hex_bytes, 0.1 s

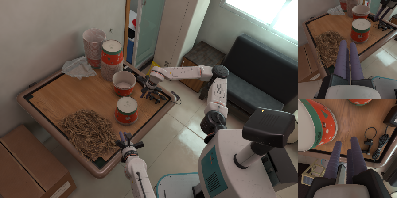R 125 1147 896, -23 97 7, -28 -14 95, 31. L 0 1022 522, -28 39 88, 92 -13 36, 12. Camera 1278, 11 79 60, 99 -14 0

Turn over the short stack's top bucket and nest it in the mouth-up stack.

7C27398337E280787BB38800800800800800800E5B
